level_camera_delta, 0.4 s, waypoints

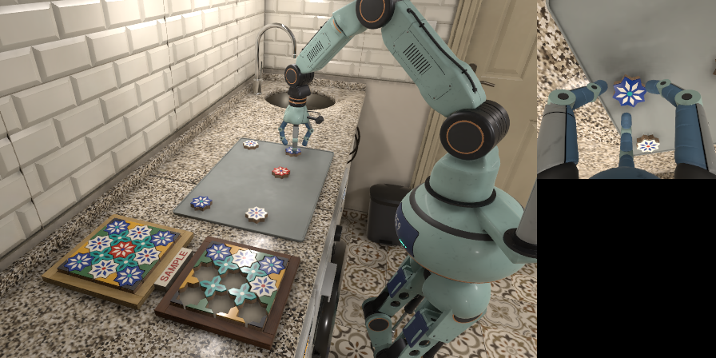R 110 556 1185, 1 100 0, -91 1 -43, 62, tips 0 -39 147, 33 20 147, -34 19 147. Base. Camera 596, 1 51 86, 100 -3 0

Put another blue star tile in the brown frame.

R500517499500500500501t500500500i500500500m500500500 B500500500
